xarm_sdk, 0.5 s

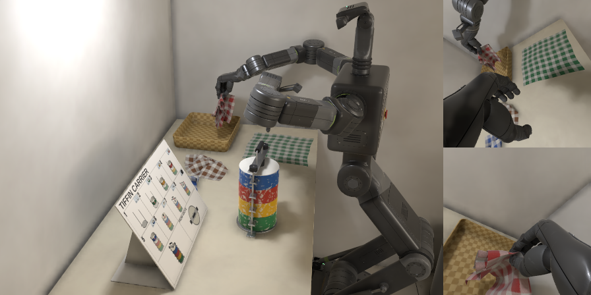R 607 -213 221, 28 -2 -96, 96 -7 28, 0, tips 15 41 124, 21 53 126, 4 51 125, -13 47 122, -27 49 109. L 311 81 250, 0 0 -100, -46 89 0, 59, tips 15 -10 124, 21 -84 125, 4 -84 125, -12 -85 121, -27 -87 109. Base. Camera -133 1654 954, 33 -83 -44, -93 -37 0
right.set_servo_cartesian([607.0, -213.1, 221.1, 163.7, -0.1, 85.6])
right.set_gripper_position(0)
right.move_thumb(15.0, 41.1, 123.5)
right.move_index(21.0, 53.1, 125.9)
right.move_middle(4.1, 51.1, 125.3)
right.move_ring(-12.7, 46.8, 121.9)
right.move_little(-27.2, 49.2, 109.2)
left.set_servo_cartesian([310.9, 80.7, 250.5, -179.9, -0.2, -152.9])
left.set_gripper_position(527)
left.move_thumb(15.0, -9.8, 124.4)
left.move_index(21.2, -84.3, 125.4)
left.move_middle(3.9, -84.3, 125.3)
left.move_ring(-12.4, -85.3, 121.3)
left.move_little(-27.0, -87.2, 109.0)
base.move(0.0, 0.0, 0.0)

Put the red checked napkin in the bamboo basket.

right.set_servo_cartesian([669.5, -251.3, 214.1, 161.1, -0.3, 87.1])
right.move_thumb(17.4, 59.3, 116.1)
right.move_index(19.8, 39.1, 120.0)
right.move_middle(4.2, 45.9, 122.8)
right.move_ring(-12.7, 47.3, 121.1)
right.move_little(-27.0, 49.2, 109.2)
left.set_servo_cartesian([311.2, 80.5, 251.0, -179.9, -0.2, -152.9])
left.move_thumb(15.0, -9.7, 124.4)
left.move_index(21.1, -83.8, 125.4)
left.move_middle(3.8, -84.2, 125.3)
left.move_ring(-12.4, -85.1, 121.3)
left.move_little(-27.3, -88.0, 109.2)
base.move(0.1, 0.0, 0.0)
